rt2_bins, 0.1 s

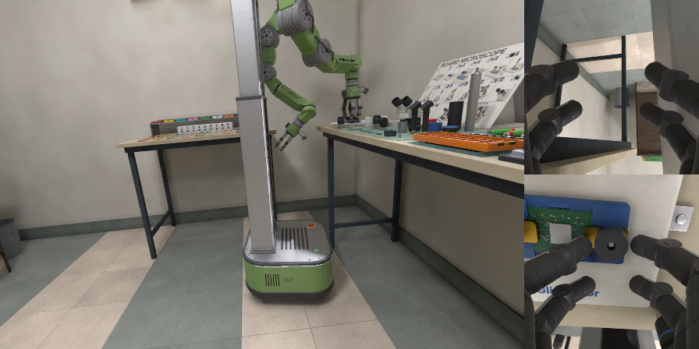R 374 147 871, 0 0 -100, 27 -96 0, 29, tips 18 -22 147, 18 22 146, -18 22 146, -18 -22 146. L -11 204 733, -67 7 -74, -10 -99 0, 49, tips 18 33 147, 18 -33 146, -18 -33 146, -18 33 146. Base. Camera 42 -1208 943, -12 96 -26, 99 10 -8

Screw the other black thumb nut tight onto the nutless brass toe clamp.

0 130 126 128 128 128 173 198 128 128 128 128 128 128 128 128 128 128 128 128 128 128 128 128 128 128 154 128 128 128 128 128 128 128 128 128 128 128 128 128 128 128
